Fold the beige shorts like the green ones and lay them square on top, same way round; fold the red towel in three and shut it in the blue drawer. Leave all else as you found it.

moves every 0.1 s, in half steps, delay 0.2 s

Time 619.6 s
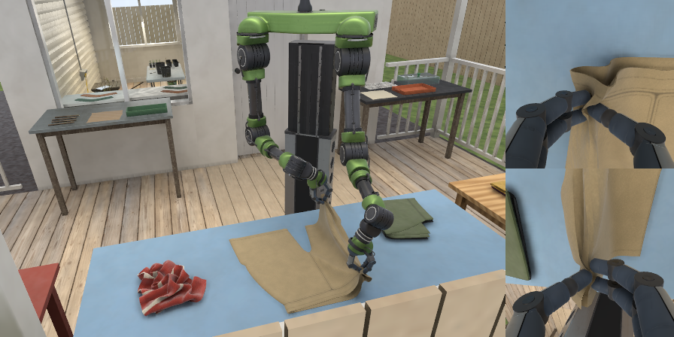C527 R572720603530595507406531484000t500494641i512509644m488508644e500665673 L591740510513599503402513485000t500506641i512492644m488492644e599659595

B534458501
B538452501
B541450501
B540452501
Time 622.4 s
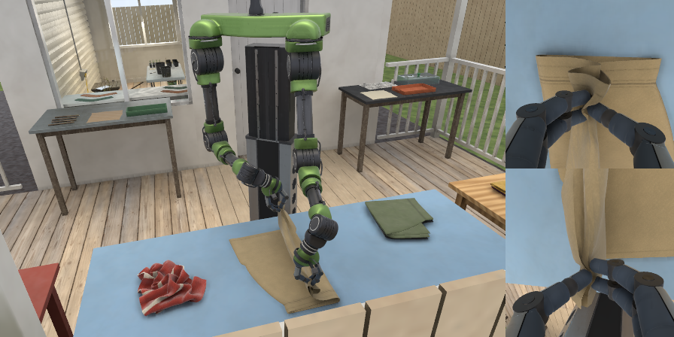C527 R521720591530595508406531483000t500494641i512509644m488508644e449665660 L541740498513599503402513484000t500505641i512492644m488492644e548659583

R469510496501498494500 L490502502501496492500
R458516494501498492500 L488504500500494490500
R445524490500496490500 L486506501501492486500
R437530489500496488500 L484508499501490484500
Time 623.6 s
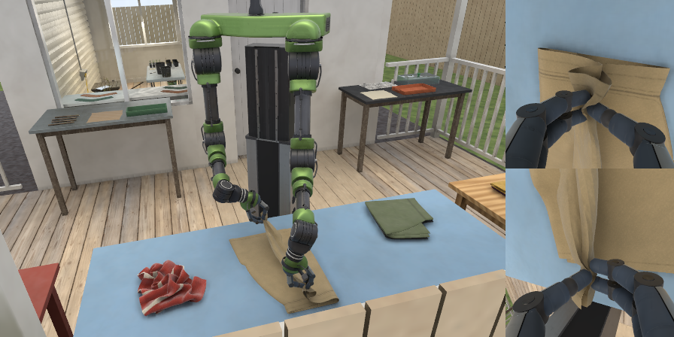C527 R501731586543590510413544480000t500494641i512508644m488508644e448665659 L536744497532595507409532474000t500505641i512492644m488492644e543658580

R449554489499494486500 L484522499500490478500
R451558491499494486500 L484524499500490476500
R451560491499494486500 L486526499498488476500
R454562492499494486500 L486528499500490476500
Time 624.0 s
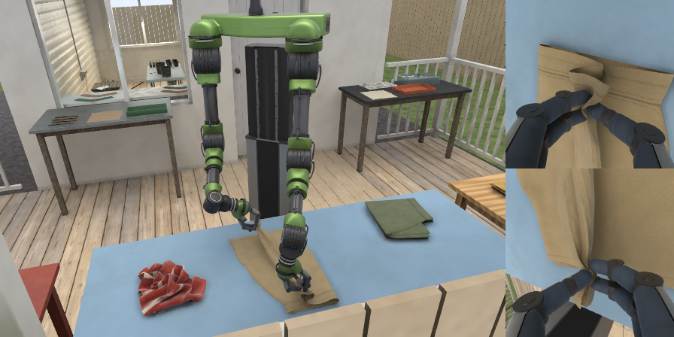C527 R492740584551586511418552477000t500494641i512508644m488508644e448665653 L534748497543590510416544469000t500505641i512492644m488492645e540656576

R460558493499496486500 L487526498498490478500
R466554494500496488500 L487522498498492480500
R473544497500496490500 L492518499499494484500
R481532497 L494514501500496488500
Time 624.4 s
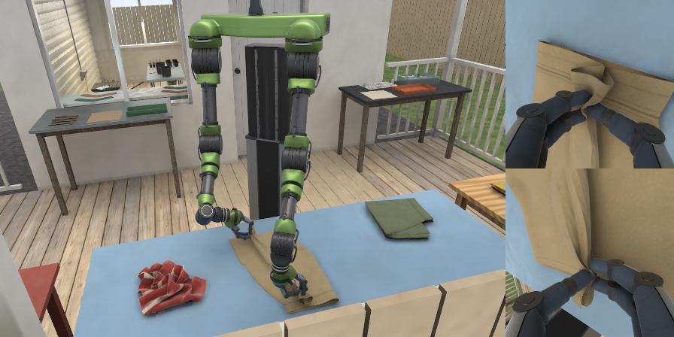C527 R486749582557581513423558475000t500494641i512508644m488508644e446663641 L532752496553584512424554464000t500505641i512492644m488492645e535652569

R488518500 L496508503
L499502504499498496500
hold
hold
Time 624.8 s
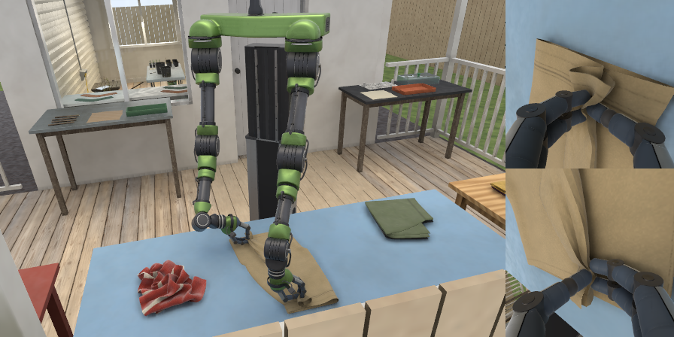C527 R483754581560579514425561474000t500494641i512508644m488507644e443659629 L531755496558580513428559463000t500505641i512492644m488492645e531645560

hold
hold
hold
hold
hold
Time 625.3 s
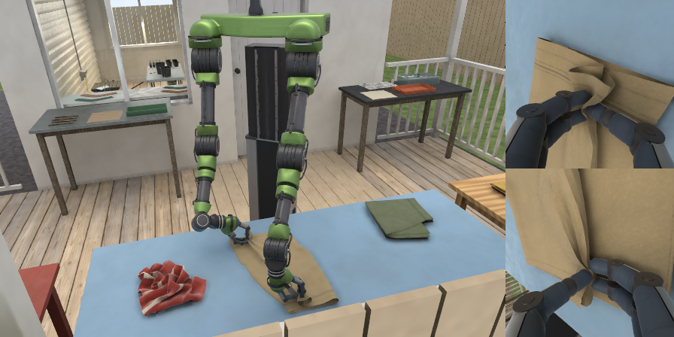C527 R483755581559579514425561474000t500494641i512508644m488507644e443658628 L531755496559580513429559462000t500505641i512492644m488492645e530645560

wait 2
R500498502500500498500t500513494i500487495m500488495 L501494504t500487493i500512494m500513494
R500496502t500503499i500496498m500496498 L501492504t500497499i500504498m500504498
R498494502t500488503i500510501m500510501 L501492504t500513503i500490501m500490501
R498492502t500488504i500509502m500510502 L501492504t500513504i500491502m500491502
R498492502t500480504i500516502m500518503 L498490502t500521504i500483502m500484501
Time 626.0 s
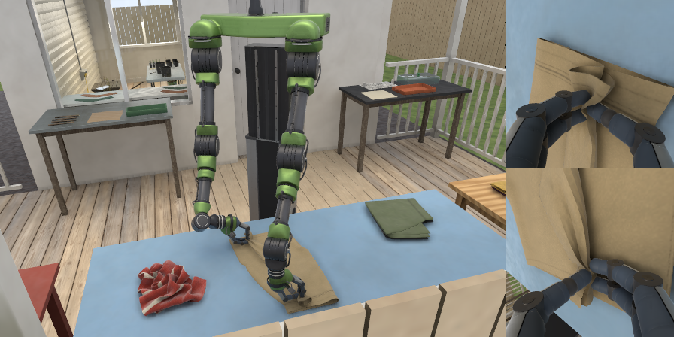C527 R483755581560579514425561474000t500493642i512509645m488508644e443658628 L531754496559580513429559462000t500506641i512491645m488491645e530645560

R498492502t500492502i500507501m500508502 Lt500509502i500493501m500493501
R496492503t500491500i500509500m500509500 L496490503t500510501i500491501m500491501
Rt500497500i500504500m500503500 Lt500504500i500496500m500496500
R496492501t500495500i500506500m500506500 L496492503t500506500i500494500m500494500
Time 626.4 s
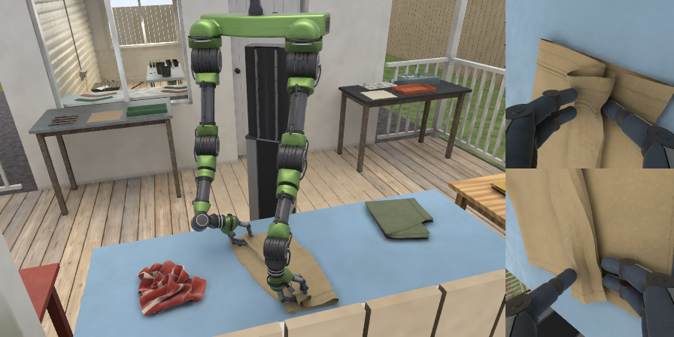C527 R483754581560579514426561474028t500476646i512522647m488522647e443659629 L531754496559580513429559462028t500523645i512478646m488478646e531646562

L496492503
R496492501t500496500i500504500m500505500 L496492503t500504500i500496500m500496500
Rt500496500i500504500 L496492503t500505500i500496500m500496500
R496492503m500503500 L498492502t500503500
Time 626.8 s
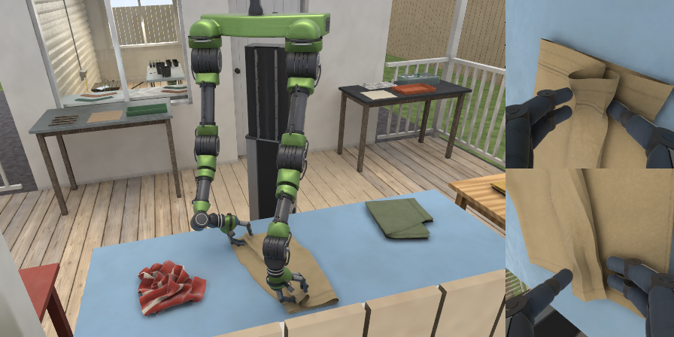C527 R482753581560579514426561474038t500472646i512527647m488527647e443659630 L531753496559580513429559462039t500529645i512472647m488473647e531647562

R496494503t500497500i500503500m500503500 L498490502t500503500i500497500m500497500
R496492503 L496490503
R496494501t500497500i500503500m500503500 Lt500503500i500497500m500497500
R496494503 L496492501t500502500
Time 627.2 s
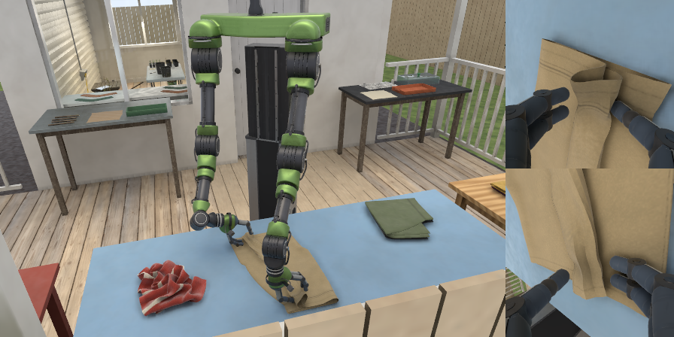C527 R481752581560579514426561474047t500467646i512531647m488531647e443659631 L530752496559580513429559462048t500533645i512468647m488468647e531648563

R496494503
L498494500
hold
hold
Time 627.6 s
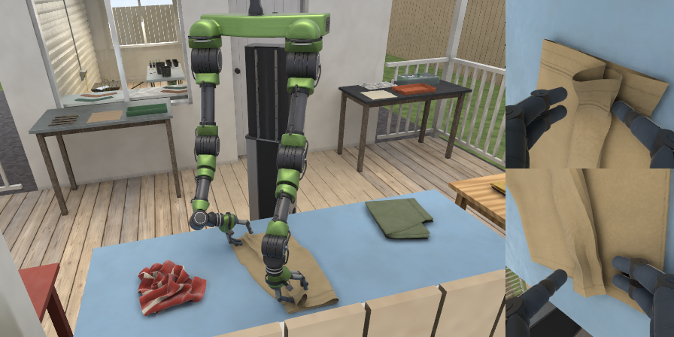C527 R481751581560579514426561474051t500465646i512533646m488533647e443660632 L530751496559580513429559462052t500535645i512466646m488466647e531648564

hold
R502496500498498502500t500499500i500501500m500501500 L501494504498500502500t500501500i500499500m500499500
R506492499497498507500t500497500i500503500m500503500 L501492506499500506500t500503500i500497500m500497500
R510488498496498511500 L502490510498500511500
R514486497495498515500t500496500i500504500m500504500 L503486514497500515500t500504500i500496500m500496500
R517482495493496520500t500496500i500504500m500504500 L503482516495498519500t500504500i500496500m500496500
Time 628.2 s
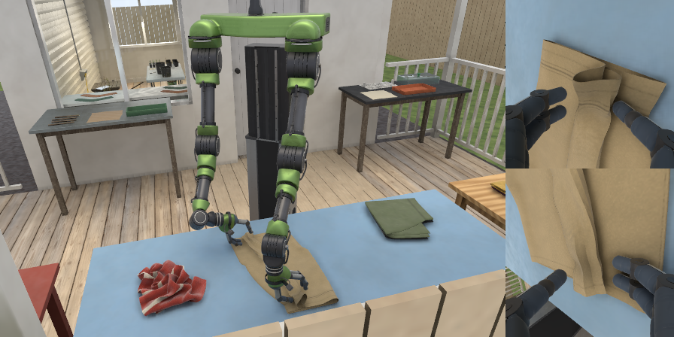C527 R481751581559579514425561473053t500464646i512535646m488534647e443660633 L530751496558580513428558462054t500536645i512465646m488465647e531649565

R521480490492494524500i500504500m500504500 L503480518494498523500t500504500i500496500m500496500
R523480490491494526500t500495500i500505500m500505500 L504482520493498526500t500504500i500495500m500495500
R524482485491494526500 L504484520493500526500t500504500
R526486487491494526500t500495500i500505500m500505500 L502486520493500526500t500505500i500495500m500495500
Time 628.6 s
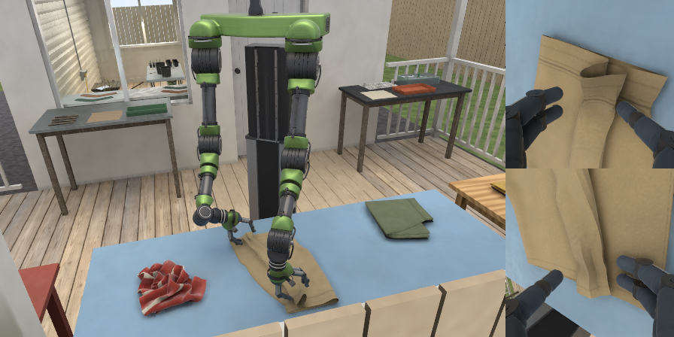C527 R483749580551585512420552470062t500460646i512539646m488539647e446662639 L530749497550586512423551460062t500540645i512461646m488461647e535654573

R525488483491494526500m500504500 L502488520493500526500
R526490485491494528500t500495500i500506500m500506500 L500490520493498526500t500505500i500495500m500495500
R527492483489494527500i500504500m500504500 L500494522493498526500
R529496480490494524500t500495500i500505500m500505500 L498496523495498525500t500504500i500495500m500495500
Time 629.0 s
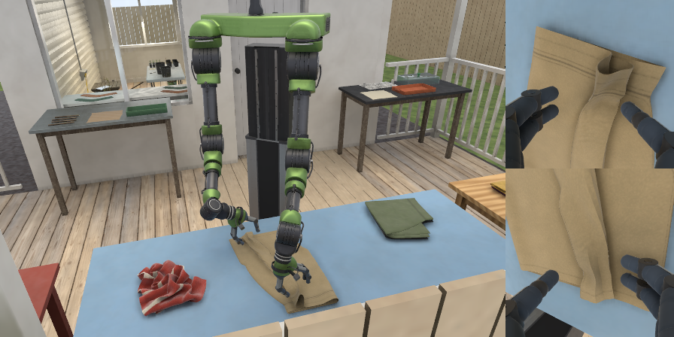C527 R486747578540591510415541466071t500455646i512543647m488543647e448663643 L530747500540591509418540459071t500545645i512457647m488457647e540659582

R530498476492494522500t500496500i500504500m500504500 L497498525494498523500t500503500
R533502471493494520500t500496500i500504500m500504500 L495500527496498521500t500504500i500496500m500496500
R535504469493492520500t500496500i500504500m500504500 L493504530495498519500t500504500i500496500m500496500
R535508467493492520500 L493506530495496517500
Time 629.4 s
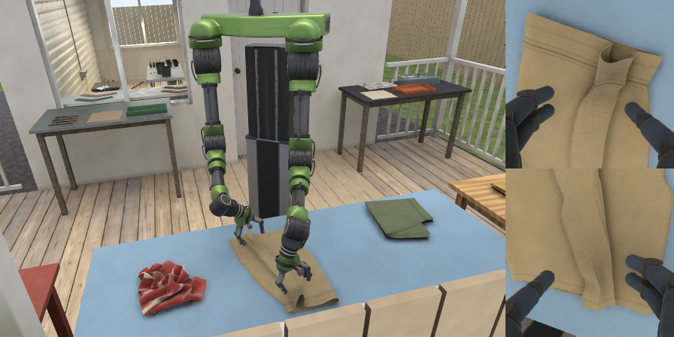C527 R491746574525597506412525461082t500450646i512549647m488549647e450663643 L529746503525597506413525457082t500550645i512451647m488451647e543661589

R535508467493492518500t500497500i500503500m500503500 L493508530495496517500t500504500i500496500m500496500
R531512470493494518500 L493510528495496517500
R526514477495494517500t500498500i500503500m500503500 L493510526495496519500m500497500
R519516482495494517500i500502500m500502500 L493514520495498517500
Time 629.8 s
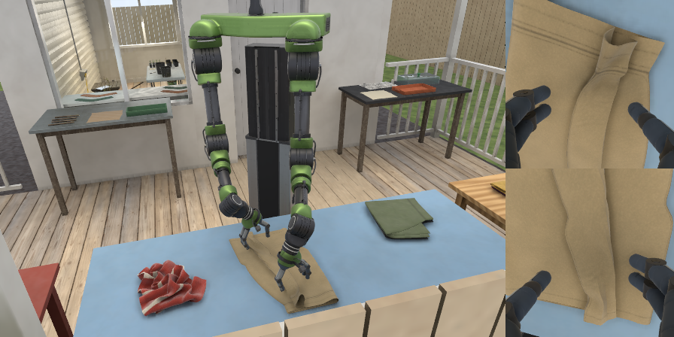C527 R496747569515599504411515457090t500446646i512553647m488553647e454661637 L528747507516599504412516455090t500554645i512447647m488447647e545663595

R510520488495494515500 L495518515495498517500t500501500i500499500
R503524493496496513500t500499500 L496524511496500513500
R500526498496498511500 L497526507496500511500
R498524500498500509500 L497526505498500509500
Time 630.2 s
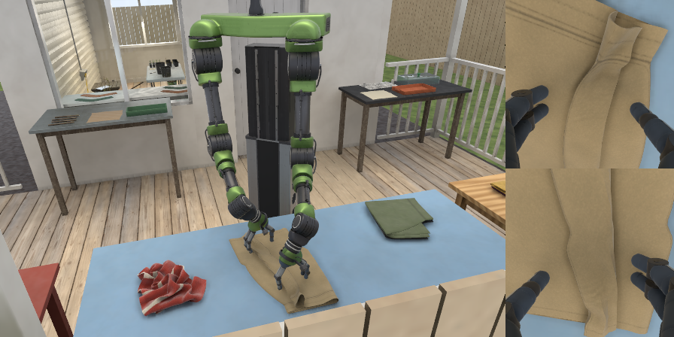C527 R499750565507600502412507454094t500444646i512555647m488555647e457659631 L527749510507600502412507453094t500556645i512445647m488445647e546664599

R498520500 L496520503
R498514500 L498514502
hold
hold
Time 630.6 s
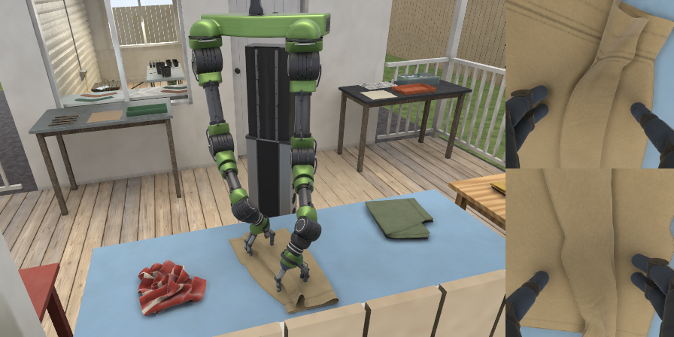C527 R499754564500600501412501453094t500444646i512555647m488555647e459658629 L527754511501600500412501453095t500557645i512445647m488445647e546664598

hold
hold
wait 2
L498498502
hold
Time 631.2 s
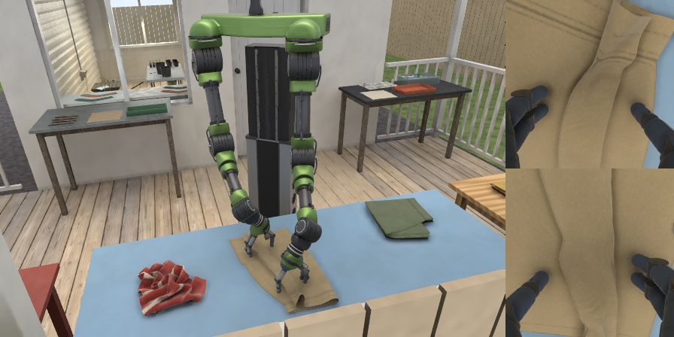C527 R499755564500600500412500453094t500443646i512555647m488555647e459657628 L527755511500600500412500453095t500557645i512445647m488444647e546663598

hold
R492496499 L491498498
R485496495 L483496495498500502500
R478496492498500500500 L476496490
R474496491 L473496489
R474498491 L473496489
R474498491 L473496489
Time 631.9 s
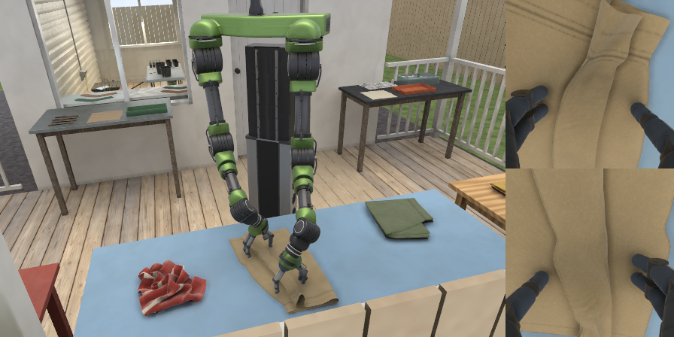C527 R497755564500600500412500453094t500443646i512555647m488555647e459657628 L525755510500600500412500453095t500557645i512445647m488444647e546663597

R473498489 L473498489
R473498489 L473498489
R473498489 L473498489
R473498489 L473498489
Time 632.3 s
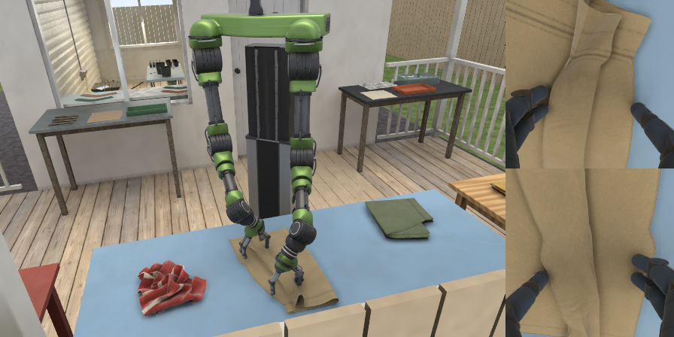C527 R493755562500600500412500453095t500443646i512555647m488555647e458657627 L521755508499600500412499453095t500557645i512445647m488444647e545663594

R473498489 L473498489
R473498489 L473498489
R473498489 L473498489
R473500489 L473498489
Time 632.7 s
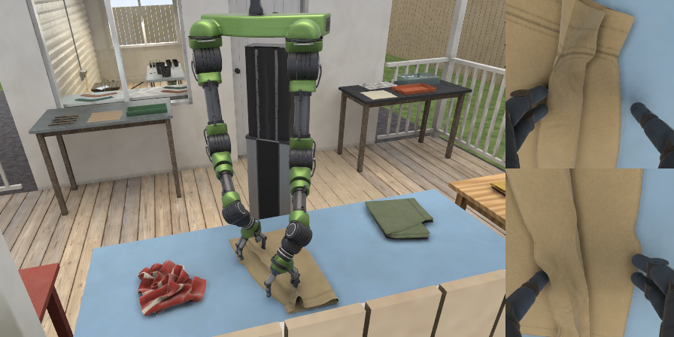C527 R489755559500600500412500453095t500443646i512555647m488555647e456657625 L516755505499600500412499453095t500557645i512444647m488444647e544662592

R473500489 L473498489
R474500491 L474498491
R480498493
hold
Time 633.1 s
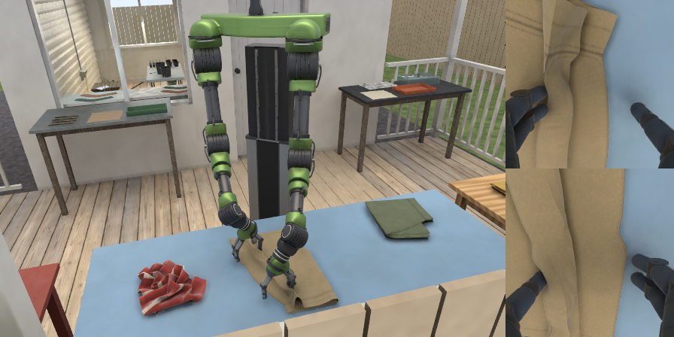C527 R485755558500600500412500453095t500443646i512555647m488555647e455656623 L513755503499600500412499453095t500557645i512444647m488444647e542661589

hold
hold
hold
R491498498 L491498498
R482498493 L482498493
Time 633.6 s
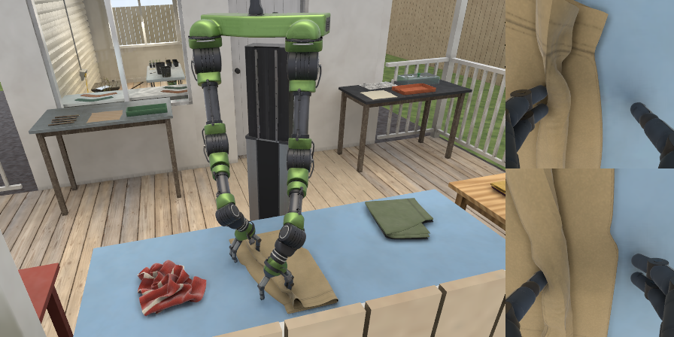C527 R483755556500600500412500453095t500443646i512555647m488555647e455655622 L511755502499600500412499453095t500557645i512444647m488444647e541661587

R476498490 L476496490
R473498489 L473498489
R474500491 L473496489
R474500491 L473496489
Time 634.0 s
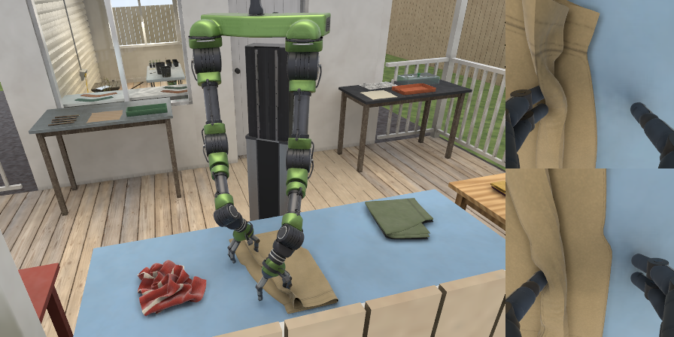C527 R481755555500600500412500453095t500443646i512555647m488555647e454655621 L509755501499600500412499453095t500557645i512444647m488444647e541660586

R474498491 L473496489500500498500
R473498489 L476498490
R480498493 L482498491
L489498496
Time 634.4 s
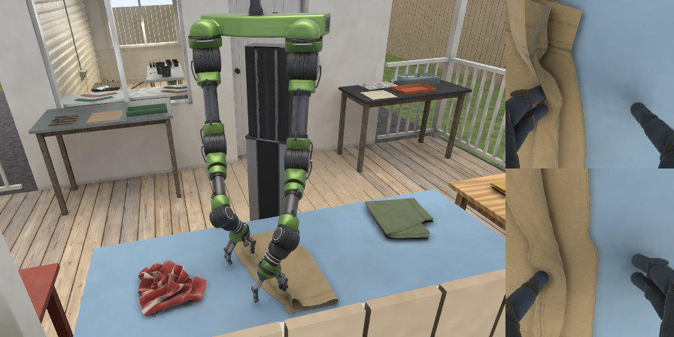C527 R477755553500600500412500453095t500443646i512555647m488555647e453654619 L505754499500600500412500453095t500557645i512444647m488444647e539659583

L494498501m500501500
hold
R498498502
hold
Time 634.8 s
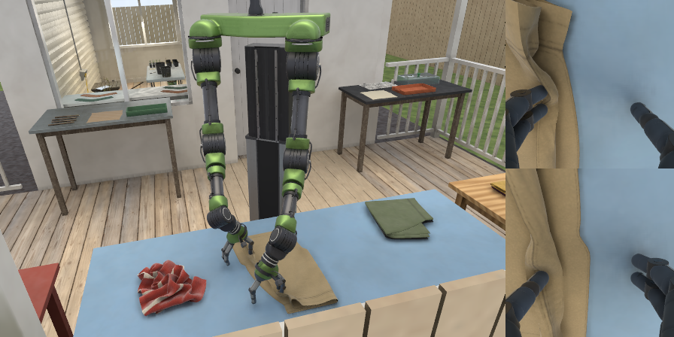C527 R475755552500600500412500453095t500443646i512555647m488555647e452653618 L503754498500600500412500453096t500557645i512444647m488443647e538658581

Lm500501500
Lm500502500
hold
hold
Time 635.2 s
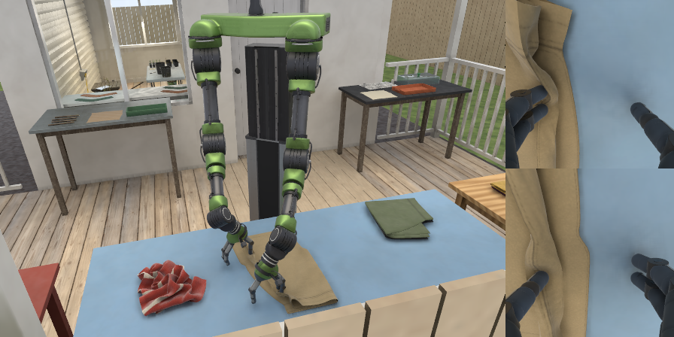C527 R475755552500600500412500453095t500443646i512555647m488555647e452653618 L503754498500600500412500453095t500557645i512444647m488444646e538658581

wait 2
R494498501 L496498499m500499500
R487498498 L489498496
R483498495 L485498495
R480498491 L482498493500500502500
R480498491 L482498493
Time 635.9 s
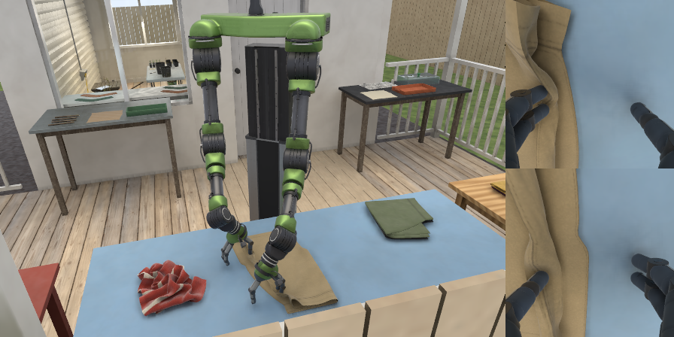C527 R474755552500600500412500453095t500443646i512555647m488555647e452653617 L502754498500600500412500453095t500557646i512444647m488446646e537658580

R480498491500500500500 L482498493
R480498493 L482496493
R480498493t500501500 L482496493
R480498493 L482496493
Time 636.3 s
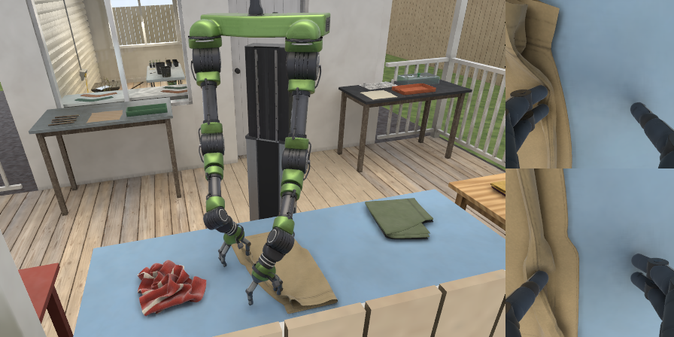C527 R471755551500600500412500453095t500443646i512555647m488555647e451652615 L500755497500600500412500453095t500557645i512444647m488445646e536657578

R482500493 L483498495
R487500494t500501500
hold
hold
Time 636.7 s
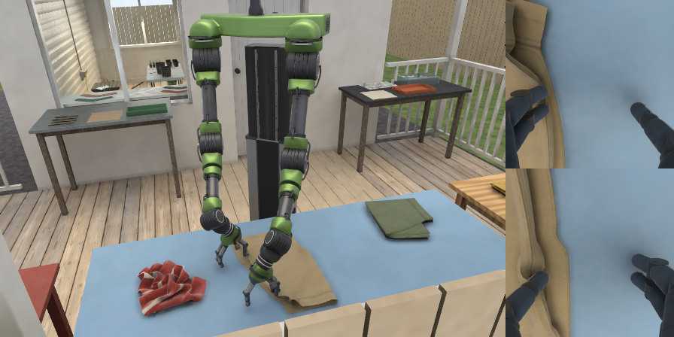C527 R469755549500600500412500453095t500443645i512555647m488555647e450650613 L497754495500600500412500453095t500557645i512444647m488445646e535655576

R498496502500500500500
hold
hold
hold
hold
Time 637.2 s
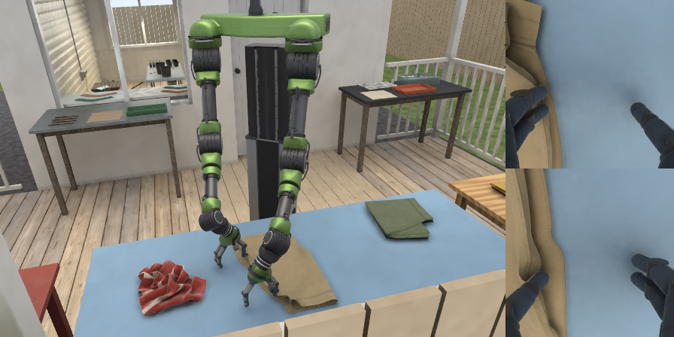C527 R468755549500600500412500453094t500444645i512555647m488555647e449650612 L496754495499600500412500453095t500557646i512444647m488445646e534655575

hold
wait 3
R494498501 L498492500
R486498499 L496486501
R476496492 L496478499500502500500
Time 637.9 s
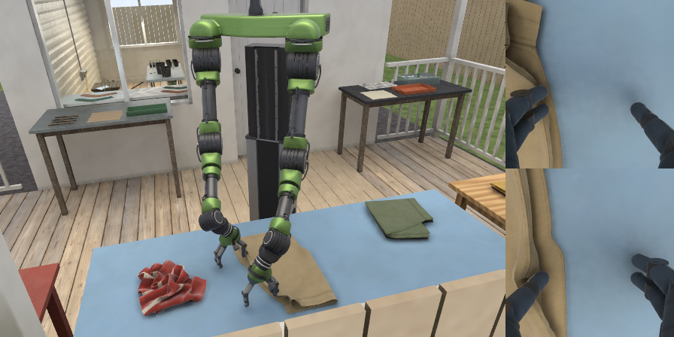C527 R468755549500600500412500453094t500444645i512555647m488555647e449650612 L496754495499600500412500453095t500557645i512444647m488445646e534655575

R470496489 L496470499500504498500
R468492490 L498468498500506498500
R470490491500498500500 L499466496500508498500
R477486494500494500500 L503470495500510500500
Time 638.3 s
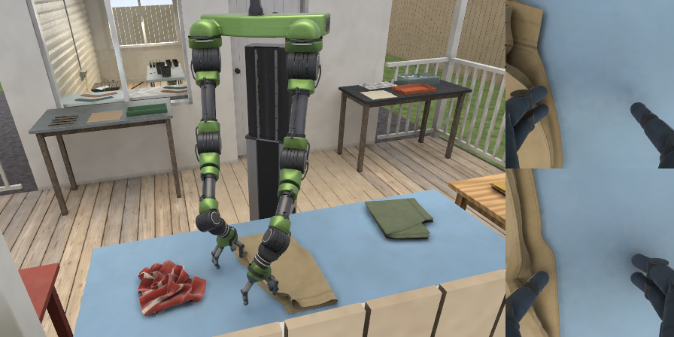C527 R464754547500600500412500453094t500444645i512555647m488555647e448648610 L496751494500600500411500454095t500557646i512444647m488445646e535655576

R484486499500492500500 L509474494500510500500
R490482502500490500500 L517478493500510500500
R492480501500490500500 L523482494500512500500
R494476503500490500500 L531482492500512500500
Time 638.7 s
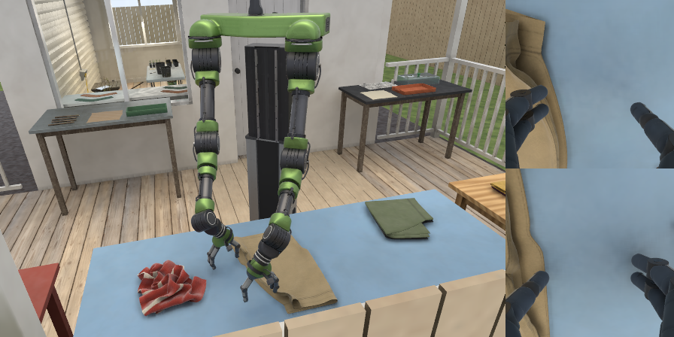C527 R461753546500600500413500451094t500444645i512555647m488555647e447647608 L496748493500600500409500458095t500557645i512444647m488445646e535656577

R494474503500490500500 L537484491500512500500
R494470503500490500500 L545484492500512500500
R496466503500490500500 L551486491500510500500
R496464503500490500500 L557488489500512500500
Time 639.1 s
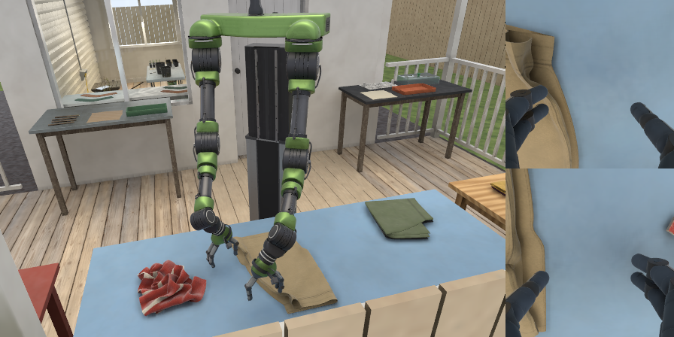C527 R460750546500600500416500446094t500444645i512555647m488555647e446648610 L501745492500600500407500464095t500557645i512444647m488445646e537656576

R496462503498490500500 L563490488500510500500
R497464505500490500500 L563492488500510500500
R497466507500492500500 L561494491500510500500
R499470504500494500500 L551496492
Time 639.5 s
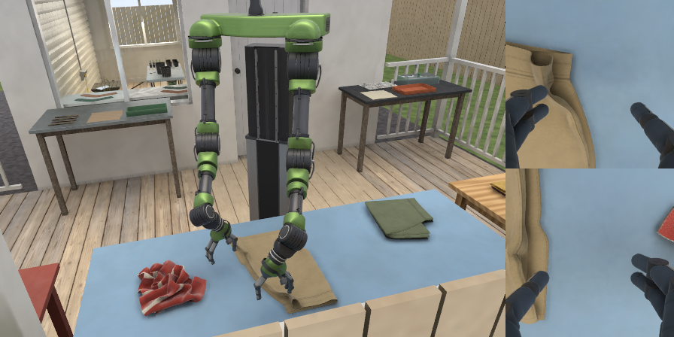C527 R459745546500600500419500442094t500444645i512555647m488555647e446651613 L510743490500600500405500469095t500557645i512444647m488445646e540656575

R499476504500494500500 L540496495500506500500
L524496498
hold
hold
